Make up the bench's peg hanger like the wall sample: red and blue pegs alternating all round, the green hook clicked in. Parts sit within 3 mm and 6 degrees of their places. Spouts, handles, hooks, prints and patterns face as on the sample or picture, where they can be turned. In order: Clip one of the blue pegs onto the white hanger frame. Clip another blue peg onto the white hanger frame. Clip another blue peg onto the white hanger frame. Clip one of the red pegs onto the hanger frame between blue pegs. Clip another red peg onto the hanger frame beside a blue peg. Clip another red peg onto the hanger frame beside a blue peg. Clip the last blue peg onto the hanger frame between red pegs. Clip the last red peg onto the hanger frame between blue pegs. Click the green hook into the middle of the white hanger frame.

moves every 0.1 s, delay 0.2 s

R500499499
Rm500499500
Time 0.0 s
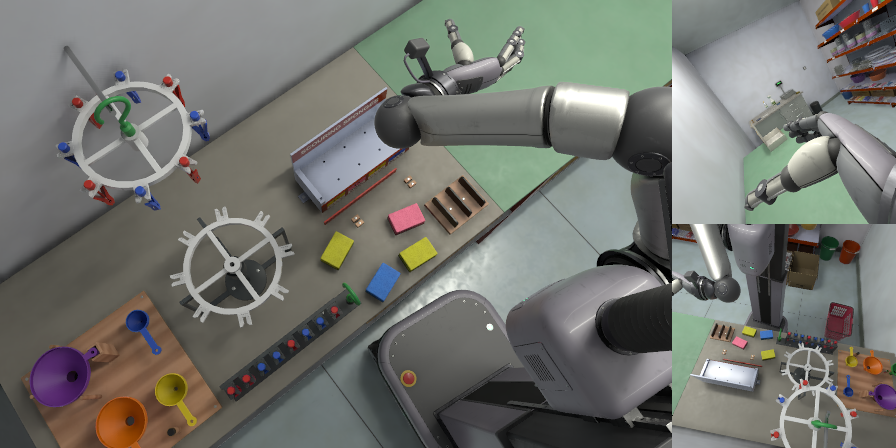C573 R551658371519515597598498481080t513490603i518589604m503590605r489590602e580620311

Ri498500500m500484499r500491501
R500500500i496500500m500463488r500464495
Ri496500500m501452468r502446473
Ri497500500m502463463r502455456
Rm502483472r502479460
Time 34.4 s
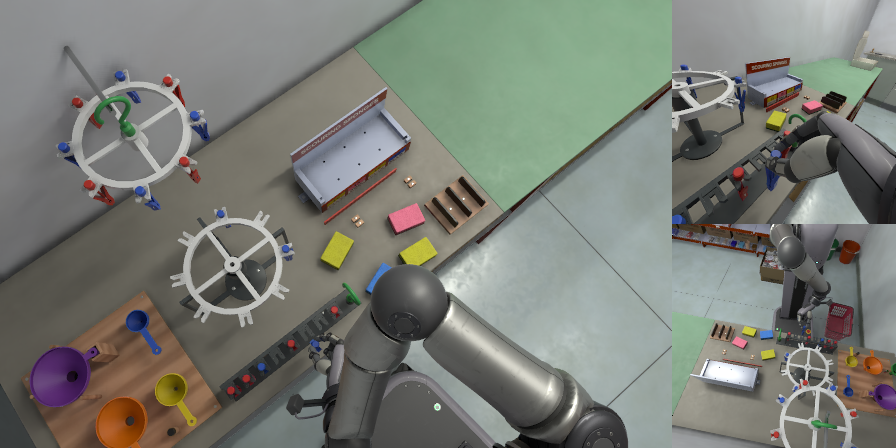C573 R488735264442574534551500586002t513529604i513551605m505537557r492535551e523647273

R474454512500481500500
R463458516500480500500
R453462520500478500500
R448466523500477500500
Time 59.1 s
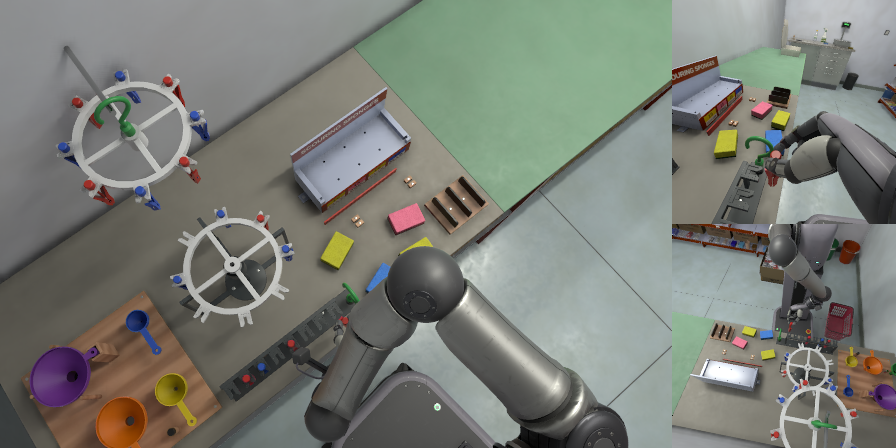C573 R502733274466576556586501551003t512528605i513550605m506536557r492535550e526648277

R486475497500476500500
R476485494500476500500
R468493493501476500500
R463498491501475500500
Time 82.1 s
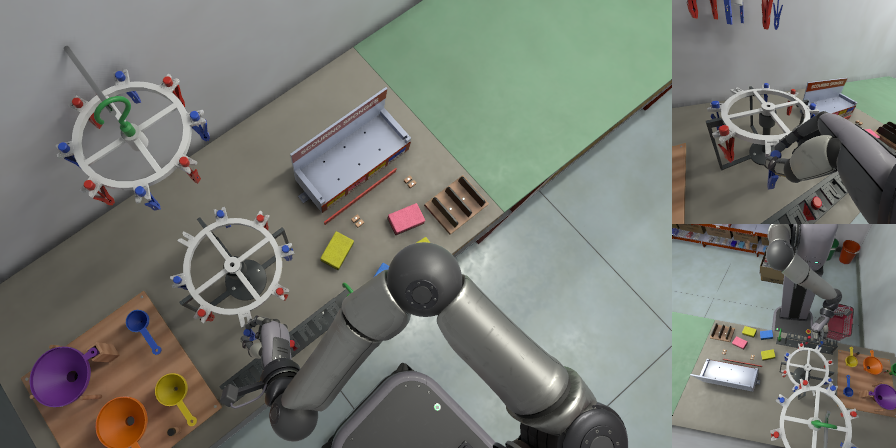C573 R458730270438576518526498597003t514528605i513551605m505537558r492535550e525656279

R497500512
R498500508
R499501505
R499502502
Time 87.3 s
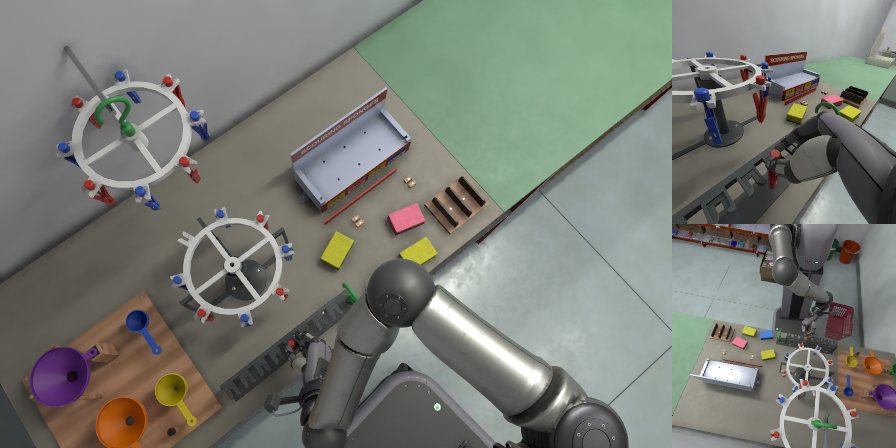C573 R477748265441573534550500587003t513529604i513552605m506537559r492534552e519670277

R500499500
R500497500
R501494499
R505494493
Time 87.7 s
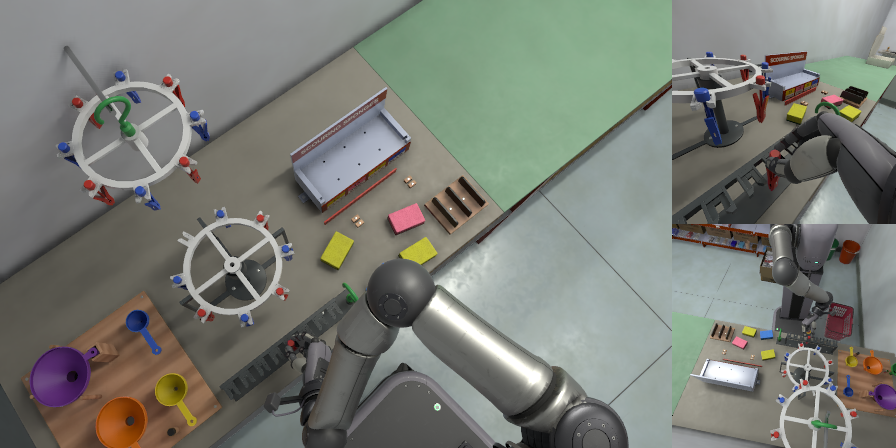C573 R477748265441573534550500587003t513529604i513551606m506537557r492535551e519670277

R509494487e495494493
R512494482e492490489
R513491481500499500500e492487487
R510482486500498500500e496475488
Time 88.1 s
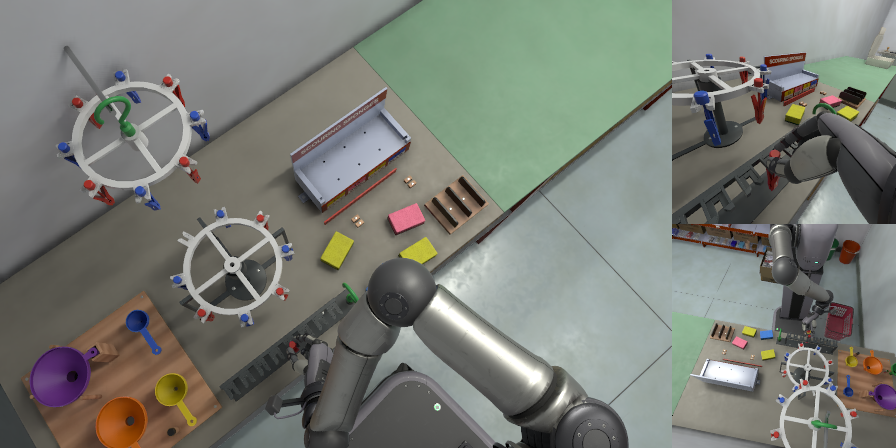C573 R478746263441573534550500587003t513529604i513551606m506537557r492535551e518668275

R507471492500496500500e503466492
R503456497500495500500
R501446500500494500500
R496443504500494500500
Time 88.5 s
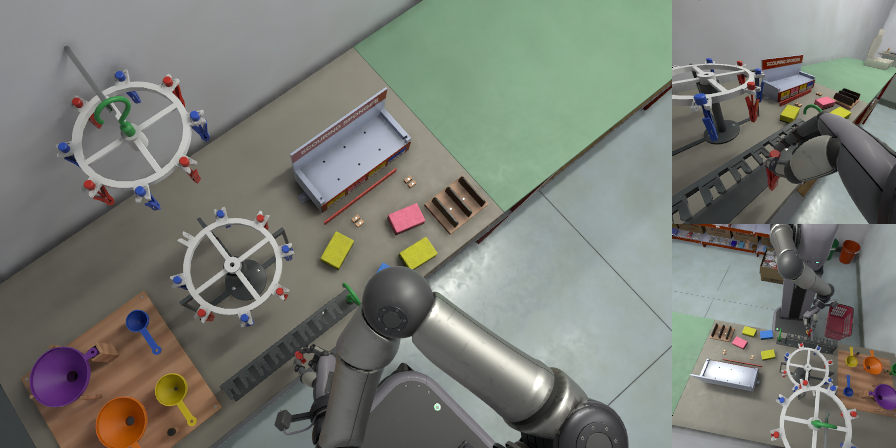C573 R482740259440573532547500588003t513529604i513551606m506537557r492535551e518658272

R489446509500493500500
R479451516500493500500
R470455523500493500500
R462460529500492500500
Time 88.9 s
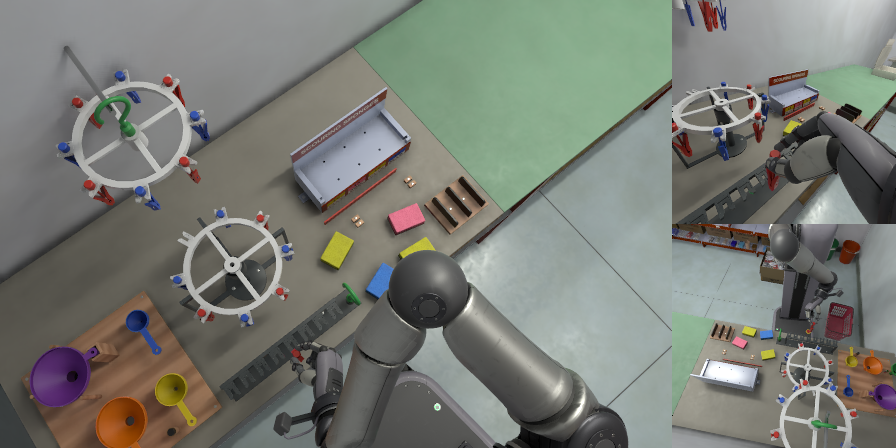C573 R480722260438573527541500591003t513529604i513551606m506537557r492535551e528644276

R457466533500492500500t501505499
R453477537501492500500
R450487540501492500500
R448495541501492501500
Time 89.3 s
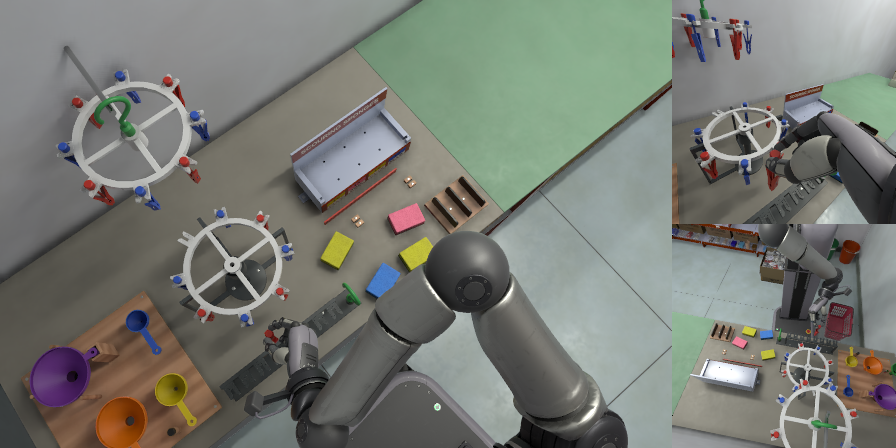C573 R467709269436574522532500595003t513529604i513551606m506537557r492535551e535640279

R447499541500492501500
R447501541500492501500
R447501541500492500500
R448502540500492500500
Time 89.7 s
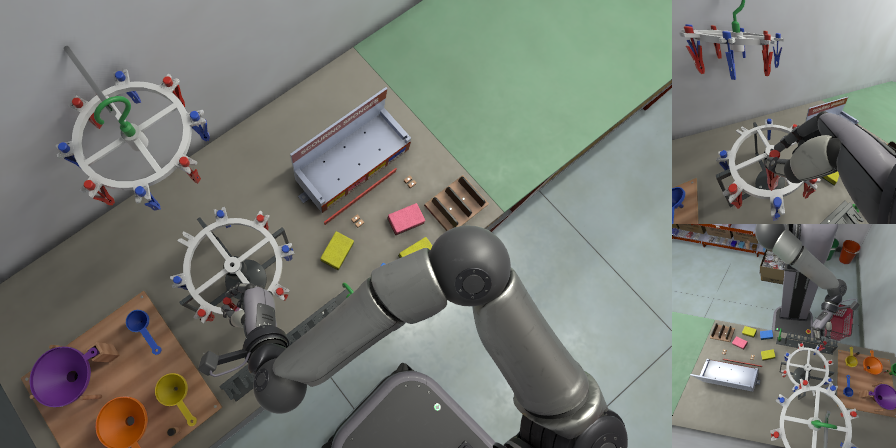C573 R450707283434573516524500597003t513528605i513551606m506537557r492535551e533644280

R449501539500492500500
R455501534501493501500
R462501529501494501500
R471501521
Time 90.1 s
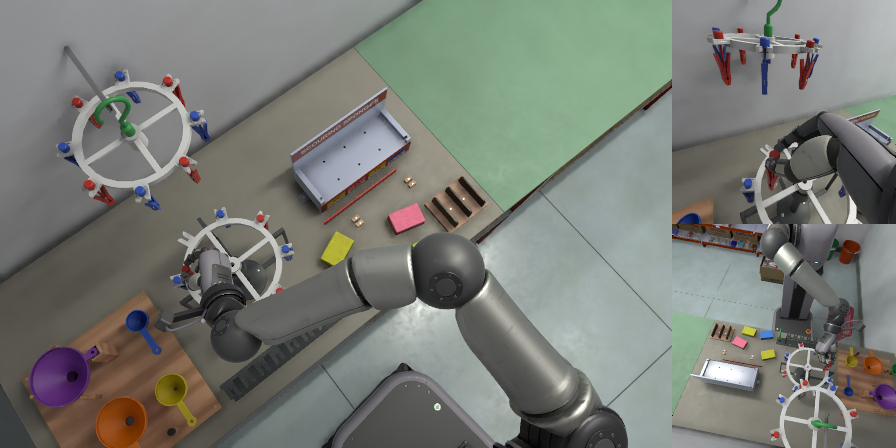C573 R432707296433574510515500599003t513529605i513551606m506537557r492535551e527652279

R480501514500497501500
R489500507
hold
hold
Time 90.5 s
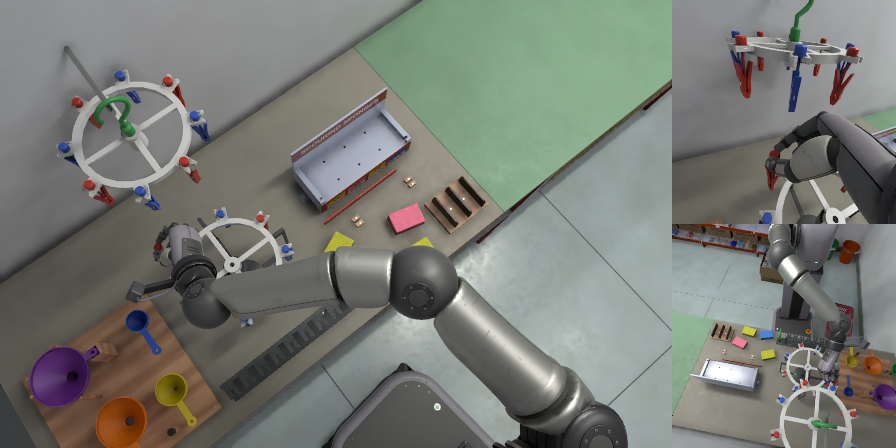C573 R422708303432573507510500599003t513529605i513551606m506537557r492535551e522657277

hold
hold
hold
R500500498
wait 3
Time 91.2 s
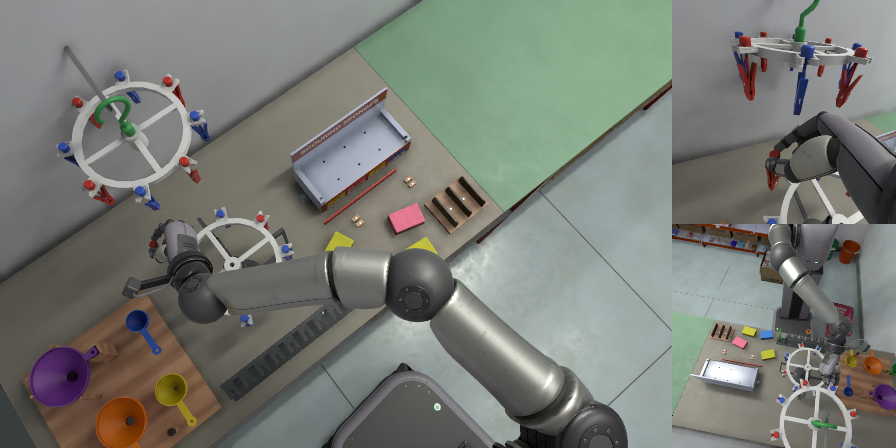C573 R422708303432573507510500600003t513529605i513551606m506537557r492535551e522657277

R500504499
R499510500500499500500
R496519502500498500500
R493527504
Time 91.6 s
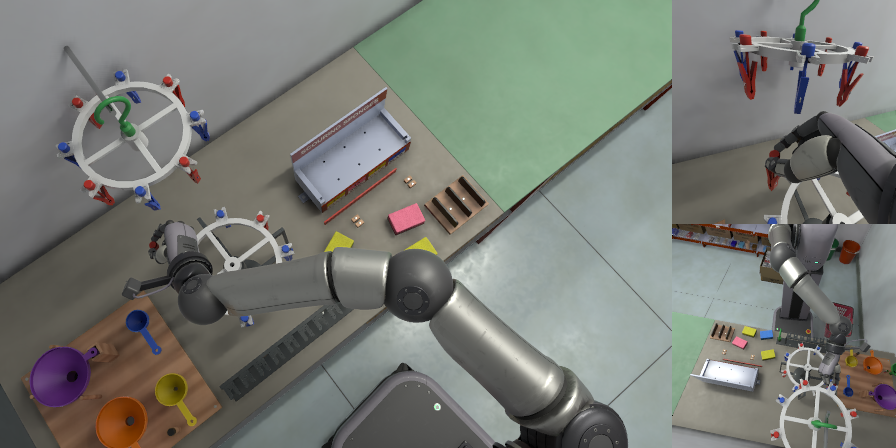C573 R421709303432573506510500600003t513529605i513551606m506537557r492535551e522658277

R490531509
R489531514
R493527521
R499523525
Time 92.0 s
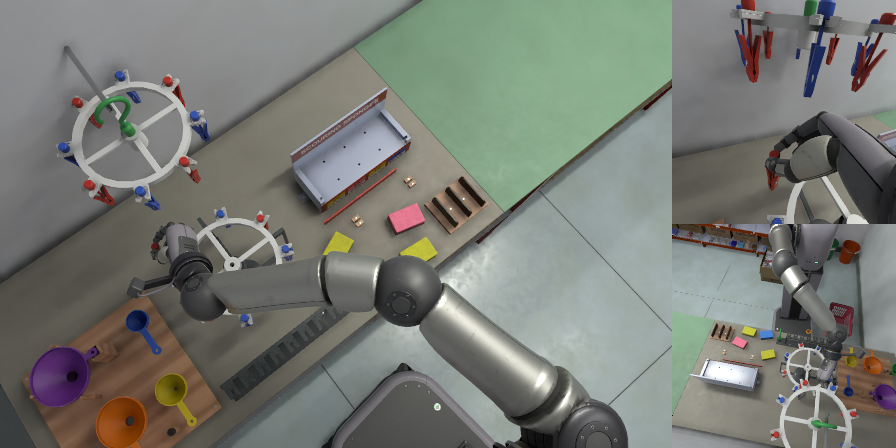C573 R418719306432573505508500600003t513529605i513551606m506537557r492535551e519666276

R505518526
R509514522
R510513515
R509513508
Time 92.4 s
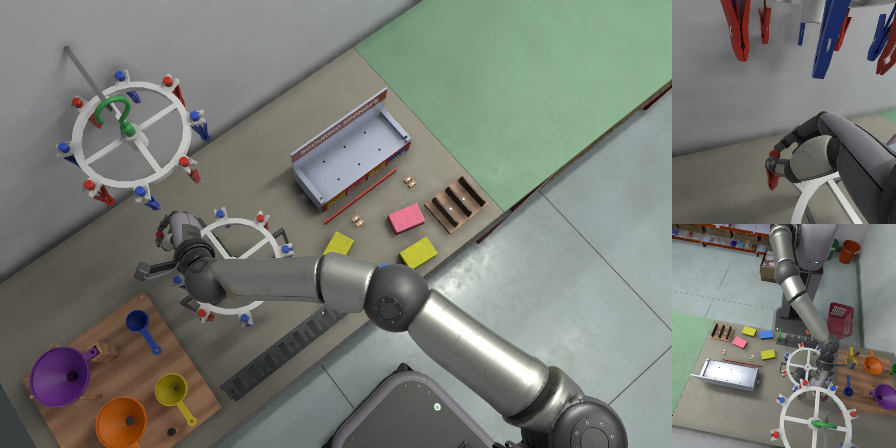C573 R419726314432573505508500600003t513529605i513551606m506537557r492535551e518673276

R510511500
R512508494
R515503492
R516501490
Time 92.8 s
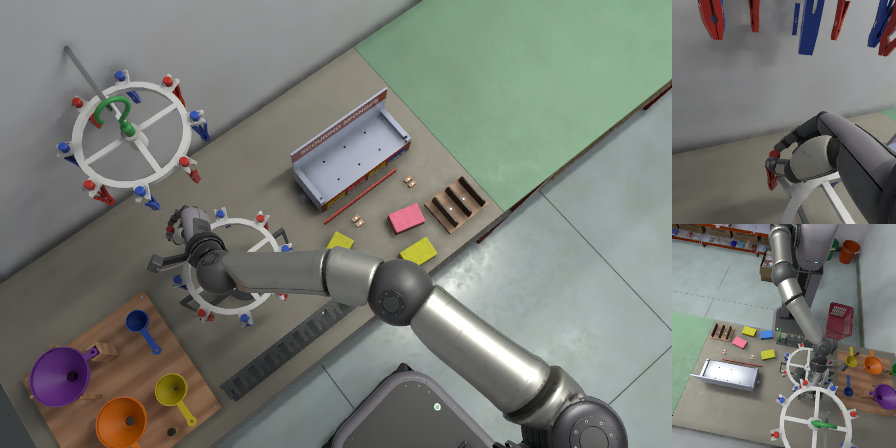C573 R422730316432573505508500600003t513529605i513551606m506537557r492535551e520673278

R514500491
R512500492
R508500495
R505500496
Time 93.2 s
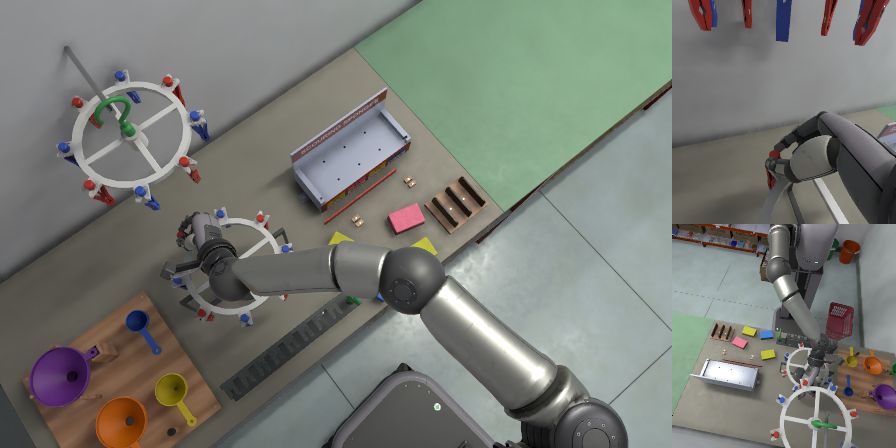C573 R427730313432573505508500600003t513529605i513551606m506537557r492535551e523669281

R502502498
R501503499
R501503499
hold
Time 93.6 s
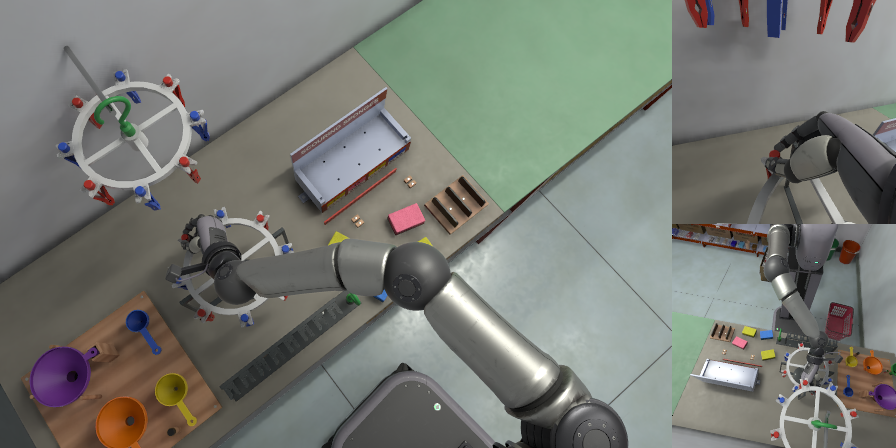C573 R428731313432573505508500600003t513529605i513551606m506537557r492535551e524669282

hold
hold
Rt501504499i500496498
R500499499t500501500i500499500
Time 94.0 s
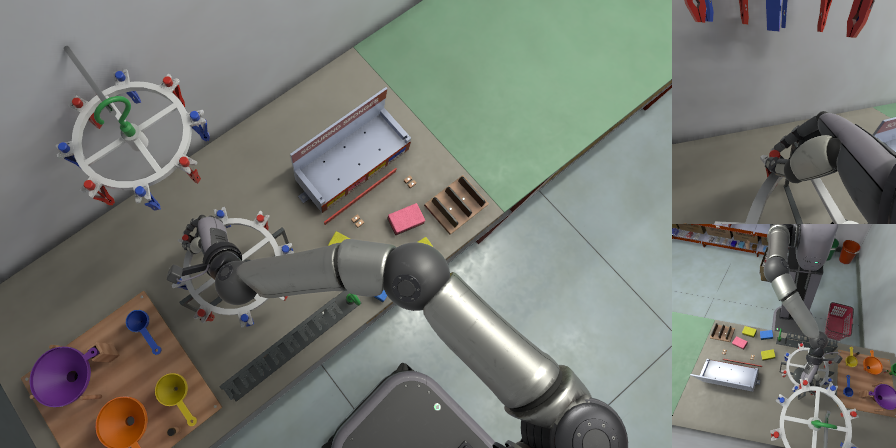C573 R428732313432573505508500600003t513529605i513551606m506537557r492535551e524669282

Rt500499500i500501500
Rt500498500i500502500
Rt500497500i500503500
Rt500496500i500505500
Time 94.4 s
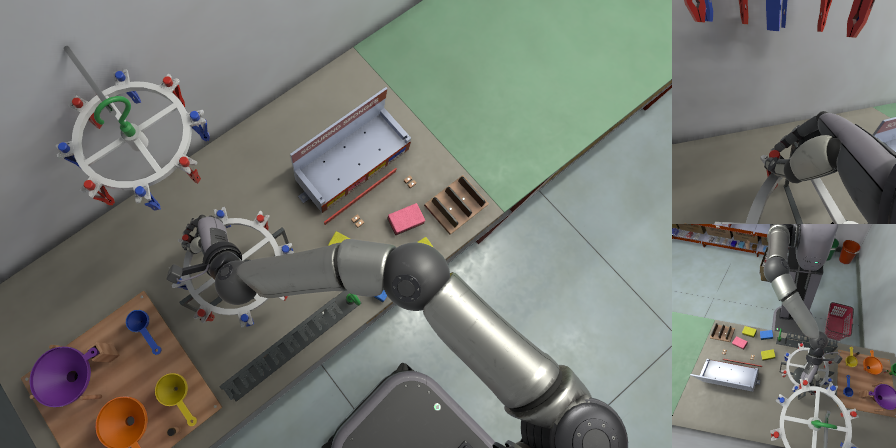C573 R428732313432573505508500600005t513527605i513552606m506537557r492535551e524669282

Rt500491500i500509500m500500502r500499502
Rr500499503
Rr500499504
Ri500501500m500500504
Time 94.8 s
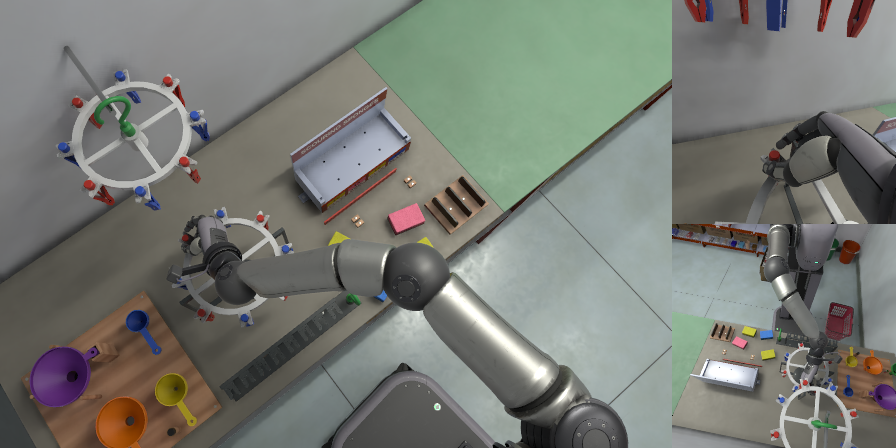C573 R428732313432573505508500600016t513520605i513560606m506537558r492534552e524669282

hold
hold
R500498499
R501491499
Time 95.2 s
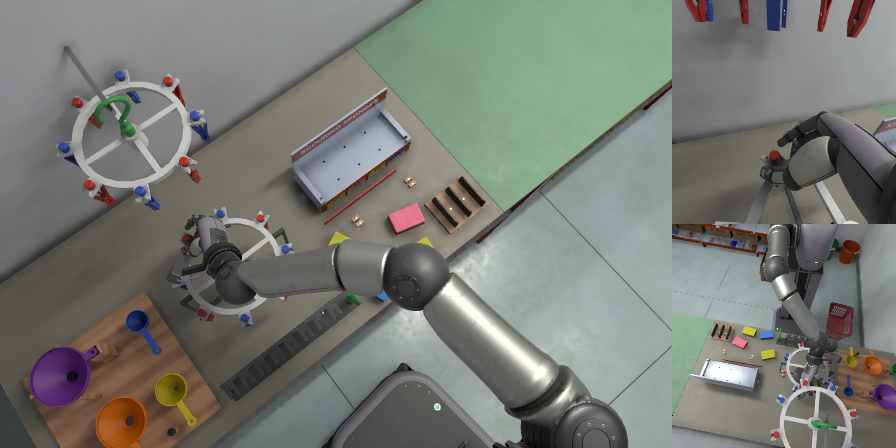C573 R428732313432573505508500600019t513518605i513561606m506537562r492534555e524669282

R502484498
R507480496500501500500
R514482493501503500500e513485508
R528487487501506501500
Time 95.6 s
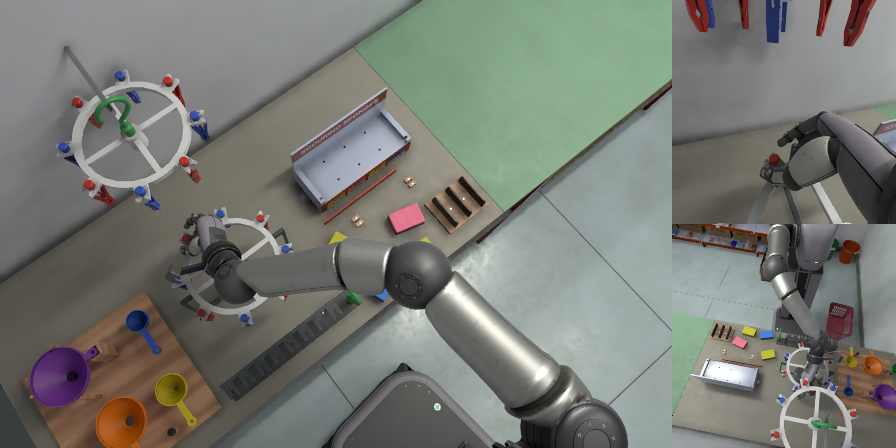C573 R428728313432573505508500600019t513518605i513561606m506537562r492534555e525666282

R540493482501509501500
R552496476501512502500
R558498473501513502500
R562498471501514502500
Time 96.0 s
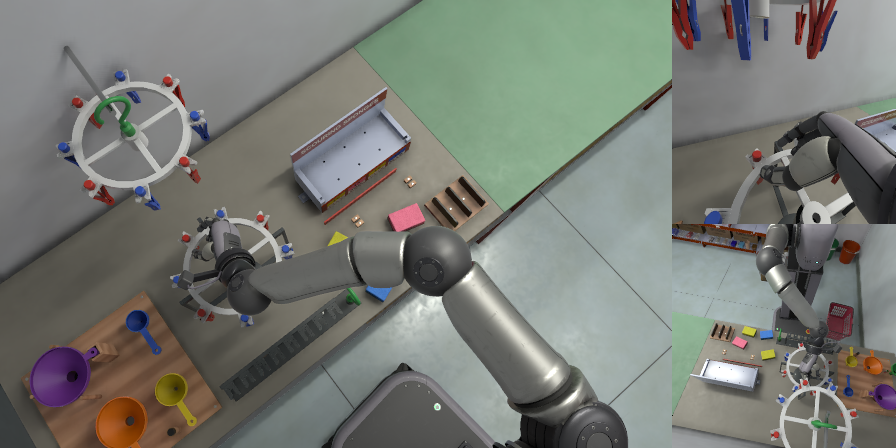C573 R440725308432572512517499599019t513518605i513561606m506537562r492534555e531660287

R563498471501514502500
R564499471501515502500
R563499472501515502500
R563502472501515501500
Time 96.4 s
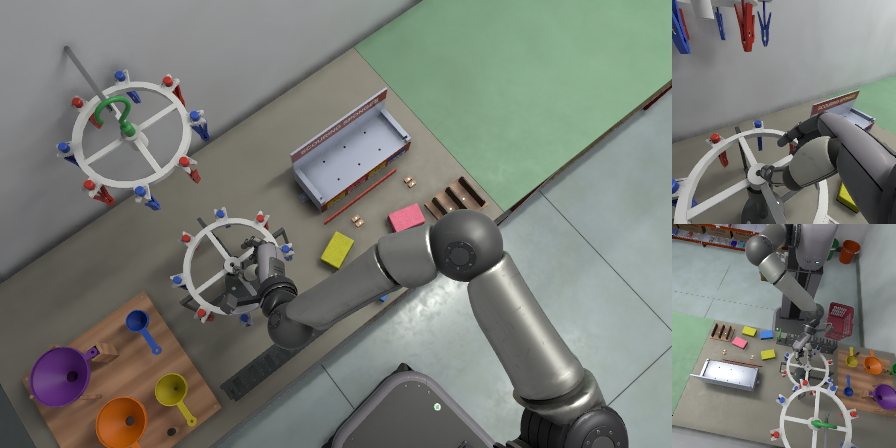C573 R460724299433570524532499595019t513518605i513561606m506537562r492534555e539654290

R562506472501515501500
R560514472502515501500e502510505
R558522474502515502500
R556530474502515502500e486522501
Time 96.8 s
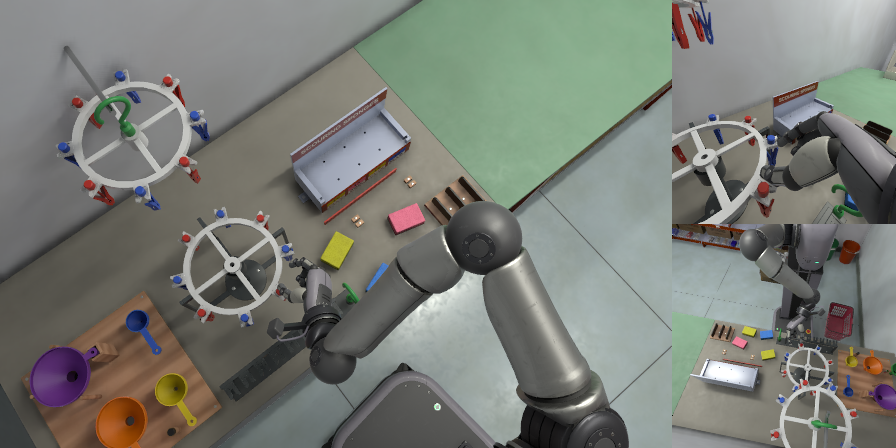C573 R481726291436568535548499588019t513518605i513561606m506537562r492534555e543653291

R555533475501515502500e475516491
R553534475501514501500e466511483
R552533476501514501500e461510477
R547530479501513501500e461511474
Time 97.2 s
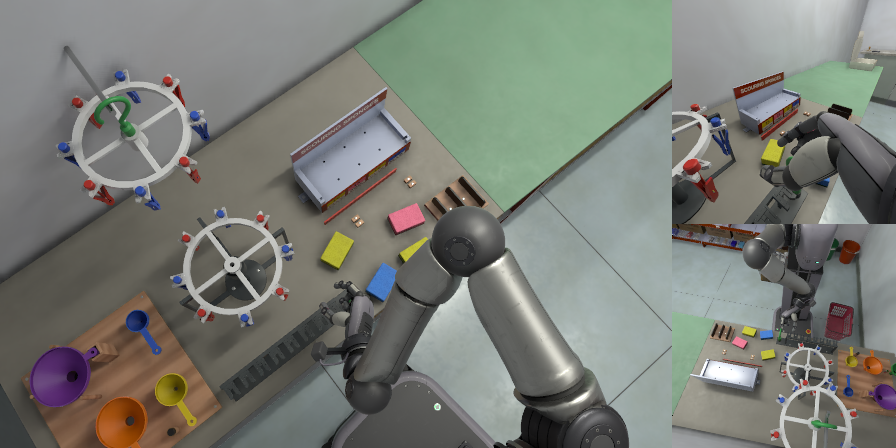C573 R500736284441566546561499579019t513518605i513561606m506537562r492534555e536659289

R540526482501512501500e464512474
R529523488501509501500e470512476
R517521494e476510479
R503525504500503500500e484513486
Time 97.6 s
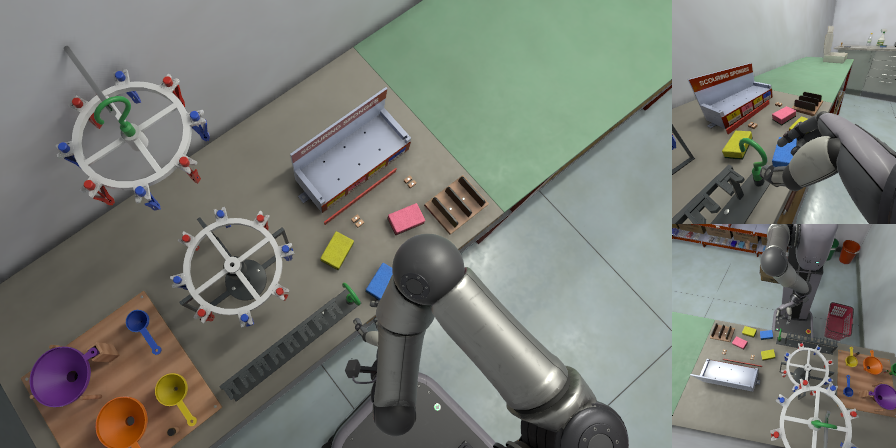C573 R514746278447565555571499570019t513518605i513561606m506537562r492534555e524662281

R492528512
R484531518
R481530521
R481526520500500500500
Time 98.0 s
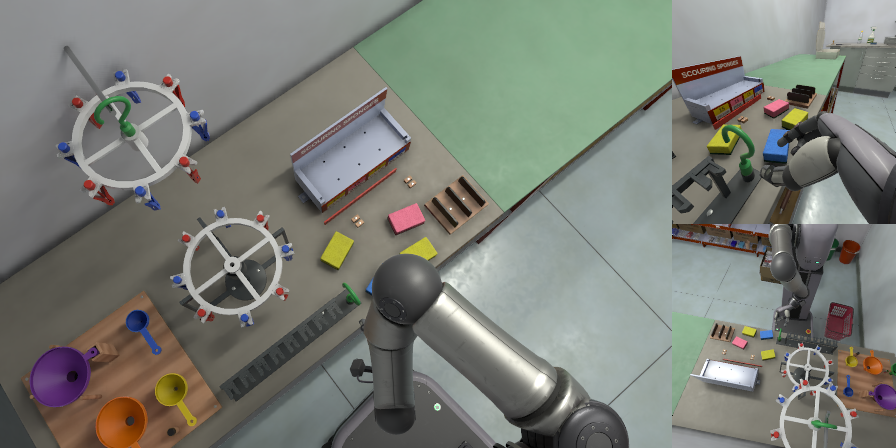C573 R513755281448564556573499568019t513518605i513561606m506537562r492534555e520667278

R483520519
R486514516
R488509512
R492505507
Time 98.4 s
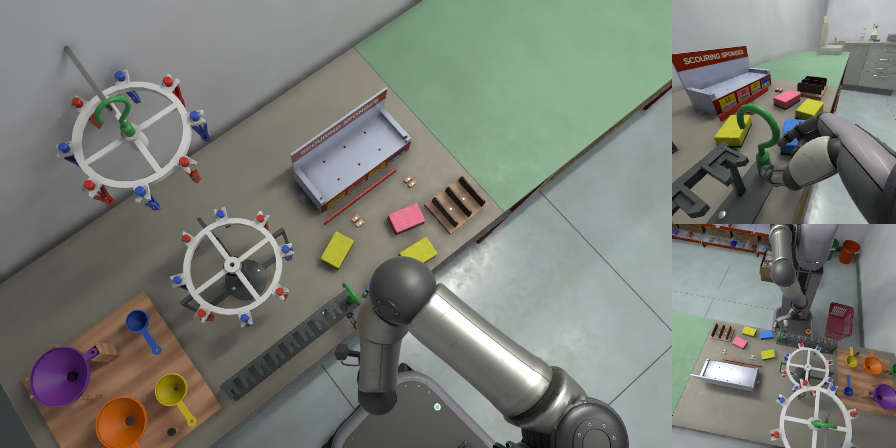C573 R507762287448564556573499568019t513518605i513561606m506537562r492534555e520672278

R496502503
hold
hold
hold
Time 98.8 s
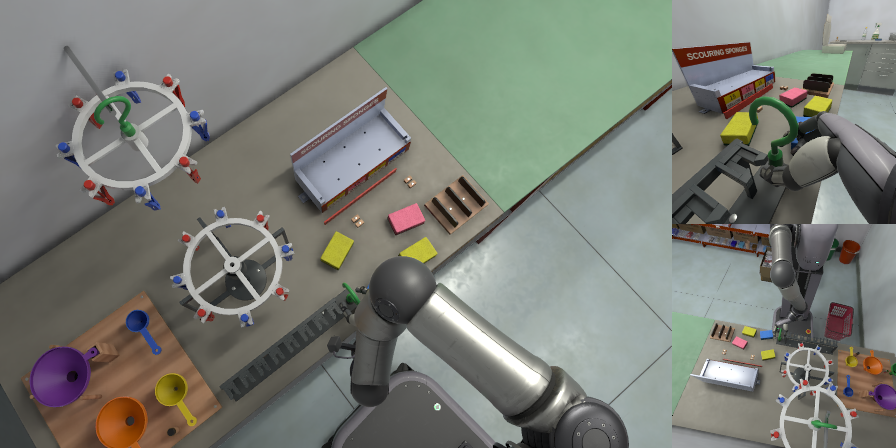C573 R505764289448564556573500568019t513518605i513561606m506537562r492534555e520672278

R500500499
R500501499
R500501499500501500500
R500500499
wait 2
Rt500505500i500495500
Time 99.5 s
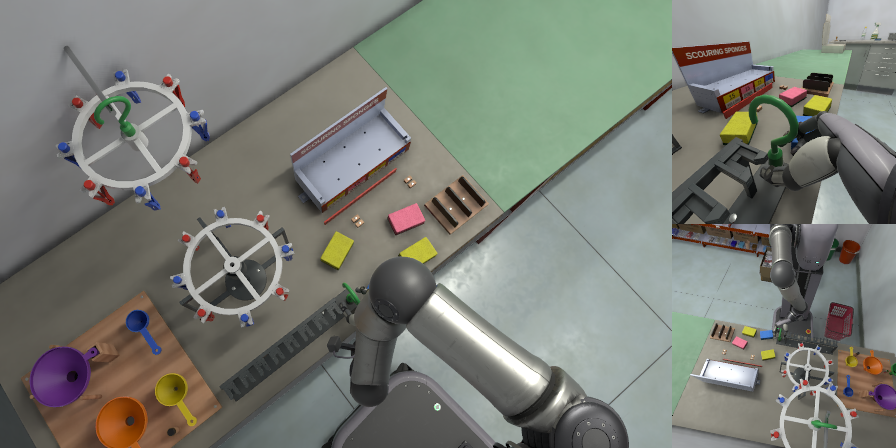C573 R505764289449564557574500568019t513518605i513561606m506537562r492534555e520673278

Rt500513500i500487500
Rt500509500i500491500
Rt500507498i500494498m500500499r500500499
Rt500507498i501494498m500500497r500500497
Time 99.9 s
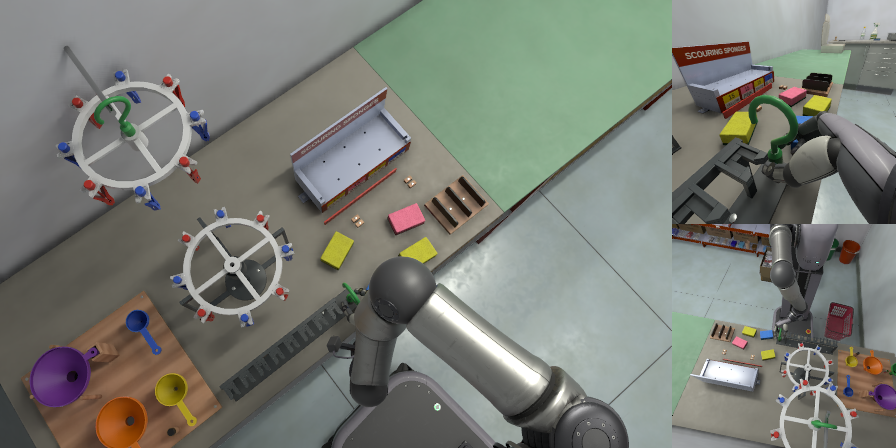C573 R505764289449564557574500568007t513525605i513553606m506537562r492534555e520673278

Rt500509498i501492498
Rm500500497
Rm500500497r500500498
Rr500500498
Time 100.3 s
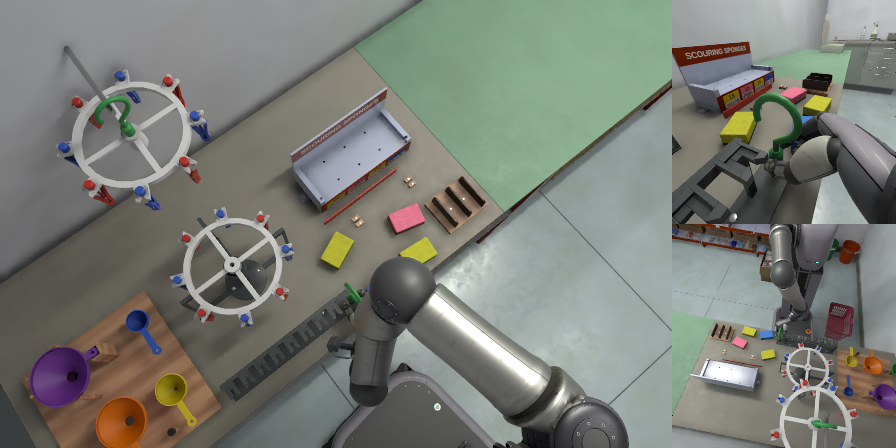C573 R505764289449564557574500568005t513526605i513552606m506537559r492534552e520673278

Rm500500497r500500498
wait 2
R500497499m500500499r500501499
R500494499
R500490499
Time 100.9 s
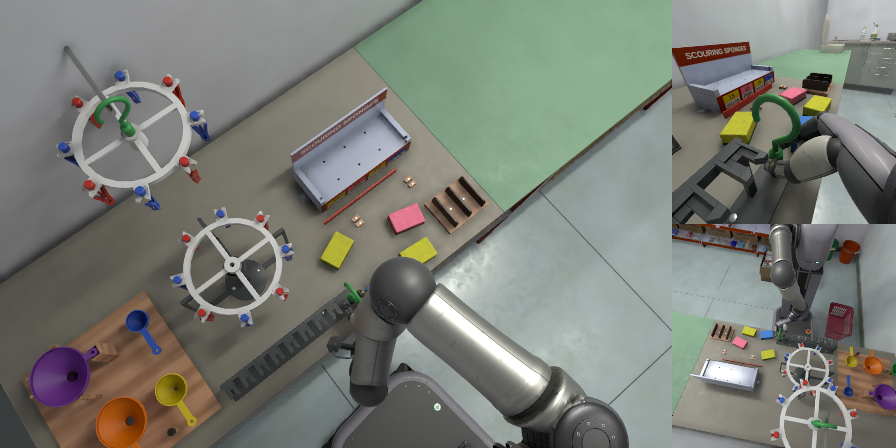C573 R505764289449564557574500568006t513526605i513552606m506537556r492534550e520673278

R501488500
R504484503
R508479506
R508471507
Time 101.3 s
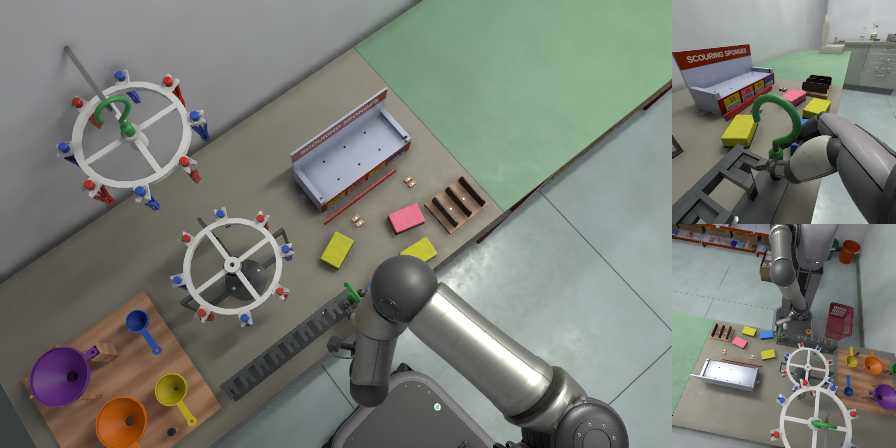C573 R506761289449564557574500568005t513526605i513552606m506537555r492535549e521669279

R505463507500499501500
R497455507500497501500
R490450507500494500500
R480452508501489500500
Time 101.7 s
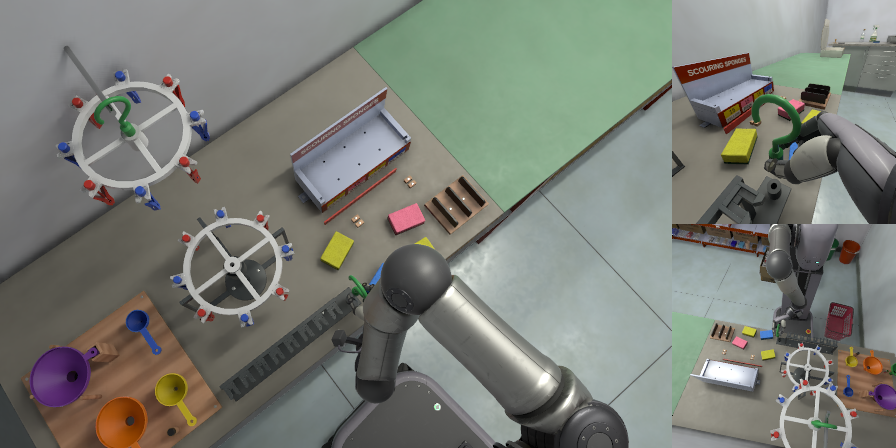C573 R508752292448564556573500568005t512526605i513552606m506537555r492535549e525658281

R472457509501484500500
R465461510501480500500
R462464510500477500500
R463467509500476500500
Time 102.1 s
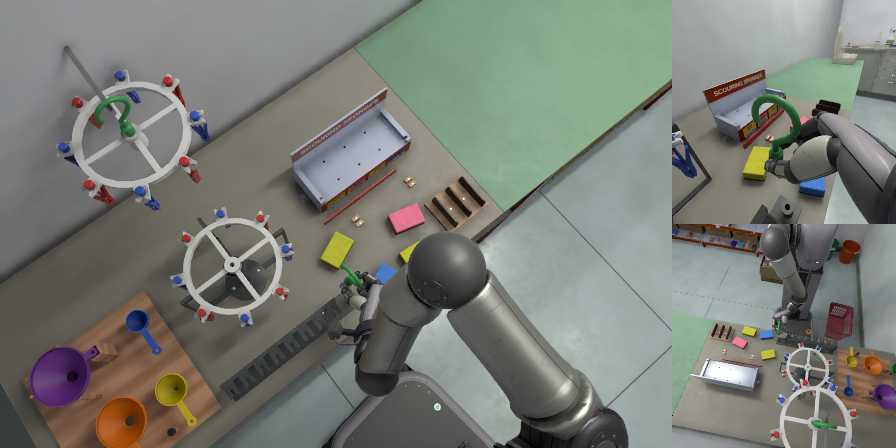C573 R501736294441564549564500577005t512526605i513552606m506537555r492535549e532643279

R465472509500476500500
R467478508501476500500
R468483508501477500500
R470488506500477500500
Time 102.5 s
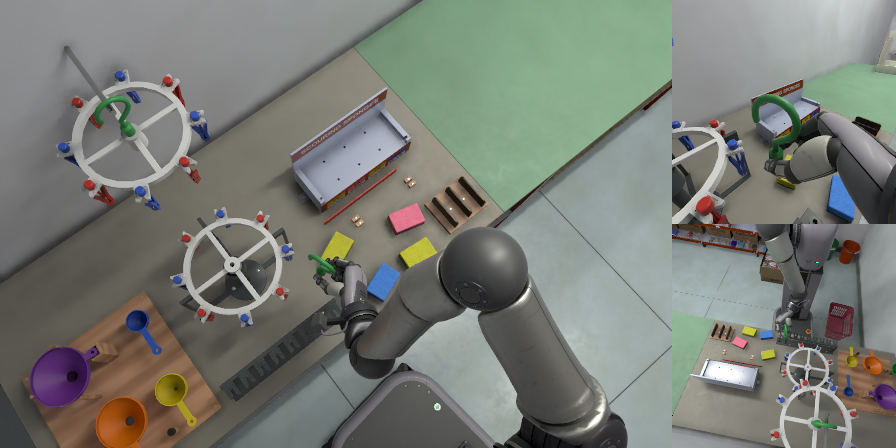C573 R488726297430564531541500591005t512526605i513552606m506537555r492535549e540634278

R471491506500477500500
R473494505500476500500
R474495505500476500500
R475497504500476500500
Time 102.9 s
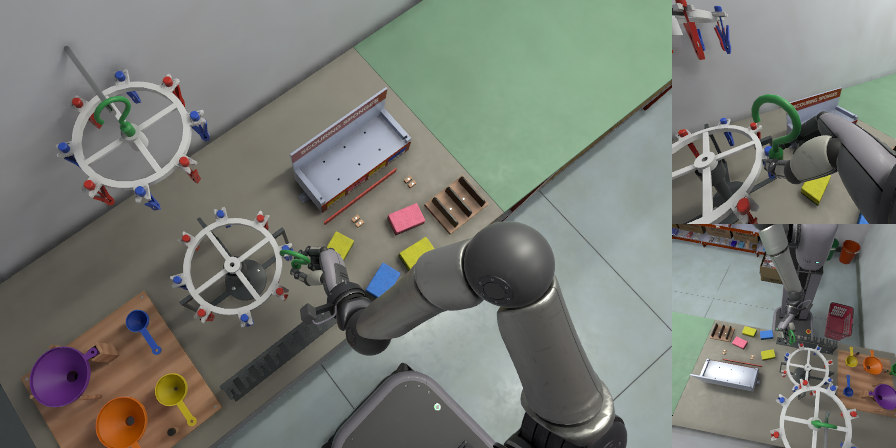C573 R478722298424564512515500599005t512526605i513552606m506537555r492535549e544632279

R475499504500476500500
R475500504500476500500
R475500504500477500500
R475499504500477500500t502508498i501493498
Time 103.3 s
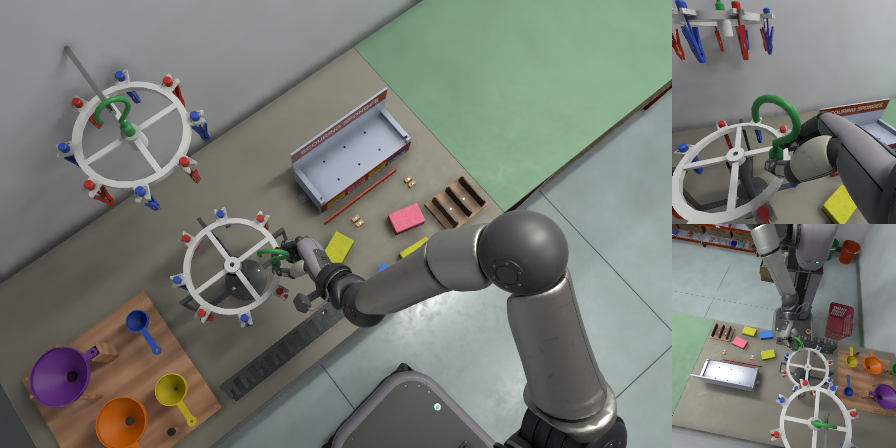C573 R469721299424564491488500599005t512526605i513552606m506537555r492535549e548635284

R474499504500477500500
R474499504500476501500
R474500504500477501500
R476500504501478501500
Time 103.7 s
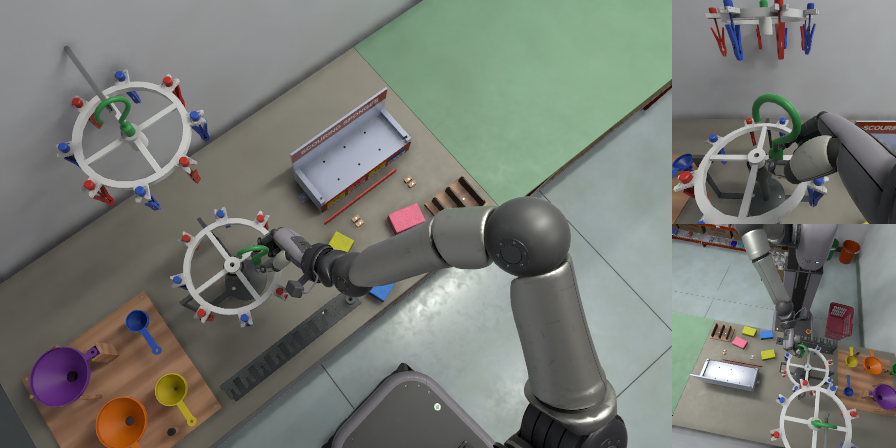C573 R461722300429564471462500592005t513526605i513552606m506537555r492535549e552642290

R478500504501480500500
R481501503501483500500
R485504503500486500500
R491508502500491500500
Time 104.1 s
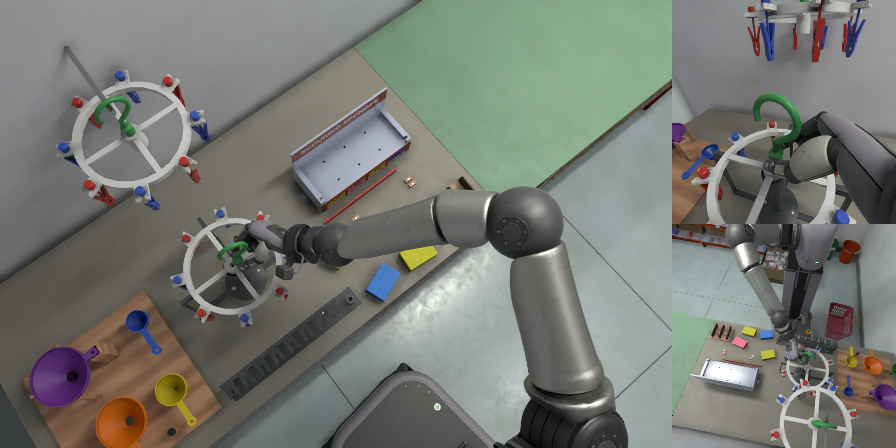C573 R453722301439564454440499580005t513526605i513552606m506537555r492535549e555655297

R496511501
hold
R499504498
hold
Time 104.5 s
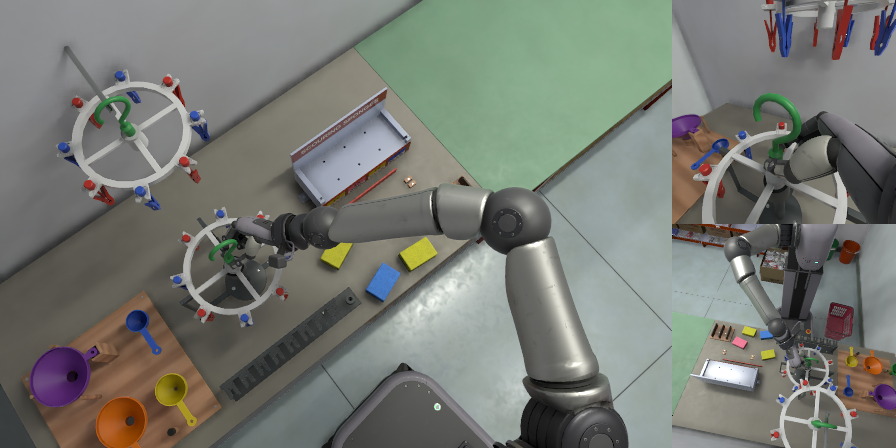C573 R450725302444564448432500573005t513526605i513552606m506537555r492535549e556663299

hold
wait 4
R499499498
R499499498500499500500t500508498
hold
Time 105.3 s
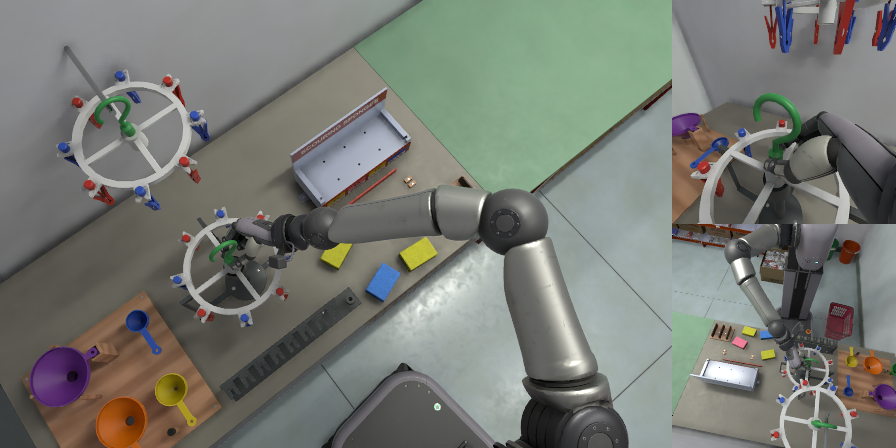C573 R450725301444564448432500573005t513526605i513552606m506537555r492535549e556664299

hold
hold
R500499498503499500500
R499500498505498500500
